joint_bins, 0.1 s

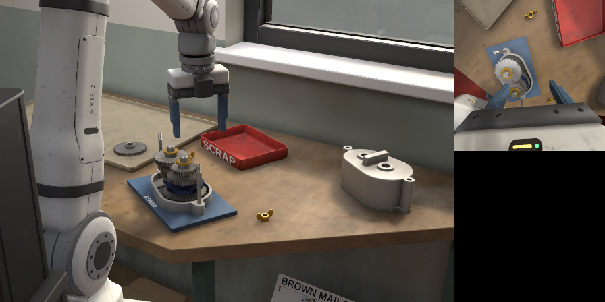R joints 12 9 111 0 60 -41, 491 -91 146, 1 -1 -100, 49 -87 1, 83. Torso joints 342. Camera -571 -336 573, 90 16 -40, 18 -98 0

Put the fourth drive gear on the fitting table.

121 126 131 129 127 125 192 128
